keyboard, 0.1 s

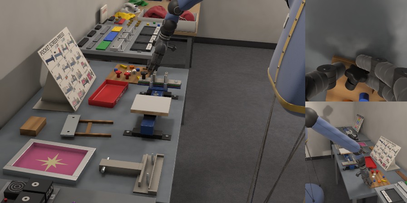R 38 773 2123, -30 95 9, 1 10 -100, 22, tips 0 -28 177, 15 9 178, -15 24 178. Base. Camera 801, 2 42 91, 100 -5 0

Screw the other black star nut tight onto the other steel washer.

> x8 thumb 0 4 -1 index 0 -1 -1 middle 0 -3 -1
